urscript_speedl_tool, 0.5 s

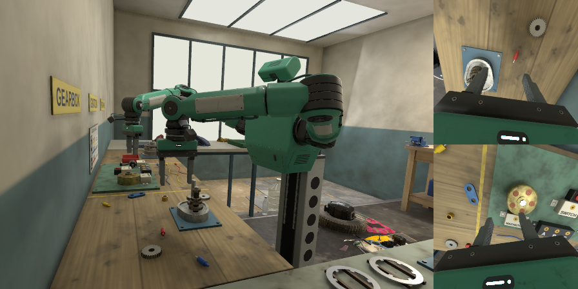R -374 189 1100, 0 100 0, -70 0 72, 50. L -109 199 701, 1 100 1, -94 1 -35, 68. Base. Camera 360, 1 12 99, 100 -5 0

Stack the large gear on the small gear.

speedl(in_tool([0.000, 0.000, 0.000, 0.00, 0.00, 0.00]), a=5) # right
rq_move(138) # right
speedl(in_tool([0.154, 0.121, 0.127, 0.00, -0.01, -0.02]), a=5) # left
rq_move(97) # left
set_base([0.000, 0.000, 0.000])
